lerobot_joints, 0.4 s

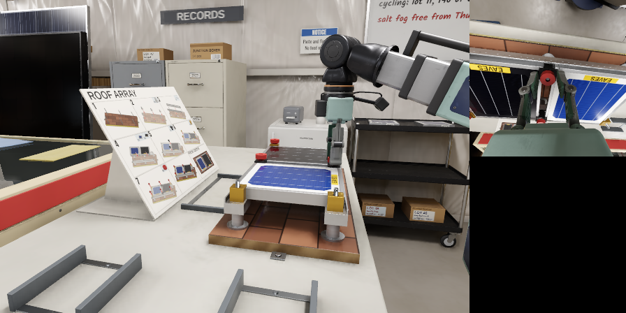R joints -70 109 37 37 0 -109 -38, 218 476 993, 0 0 -100, -95 -32 0, 34. Torso joints 557. Base. Camera -542 378 1157, 89 41 -22, 42 -91 0
{"j1.pos": -70.4, "j2.pos": 109.0, "j3.pos": 36.6, "j4.pos": 36.6, "j5.pos": 0.2, "j6.pos": -108.8, "j7.pos": -38.0, "grip.pos": 36, "t1.pos": 557.4, "forward.pos": 0.0, "left.pos": 0.0, "turn_left.pos": 0.0}

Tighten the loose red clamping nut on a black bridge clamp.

{"j1.pos": -70.4, "j2.pos": 108.9, "j3.pos": 37.0, "j4.pos": 37.0, "j5.pos": 0.2, "j6.pos": -109.0, "j7.pos": -94.3, "grip.pos": 36, "t1.pos": 557.4, "forward.pos": 0.0, "left.pos": 0.0, "turn_left.pos": 0.0}
